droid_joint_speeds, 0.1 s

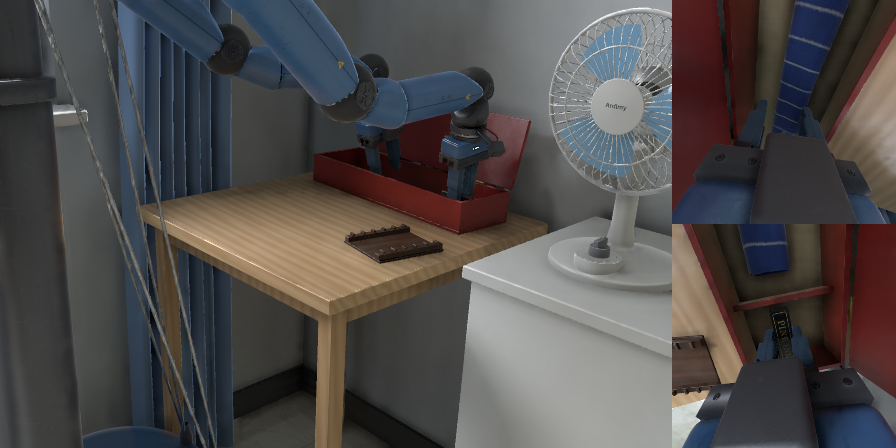R joints 3 38 56 8 -87 -88, 682 -212 821, 13 13 -98, 99 -8 12, 24. L joints -19 46 42 -4 -74 -75, 706 17 823, 26 -2 -97, -96 7 -26, 47. Torso joints 651. Base. Camera -483 -1065 1226, 66 68 -32, 73 -68 3

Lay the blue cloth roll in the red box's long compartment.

[0.00, 0.06, -0.37, 0.00, 0.31, -0.04, 0.81, 0.02, -0.28, 1.06, 0.01, -0.77, -0.07, 0.50, 0.000, 0.000, 0.000, 0.00]
